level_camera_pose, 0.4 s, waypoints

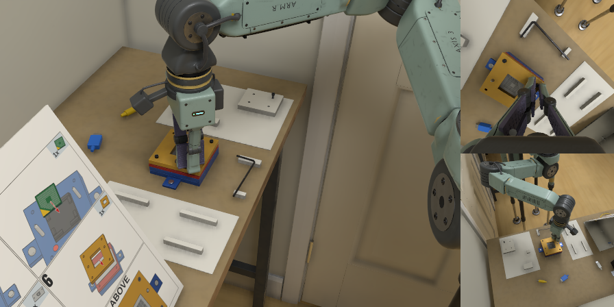R -47 548 632, 0 100 0, 33 0 -94, 5. Base. Camera 594, 2 64 76, 100 -3 0
R488637408500600500533500406005 B500500500

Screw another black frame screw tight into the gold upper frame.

R488637409500600500440500420000
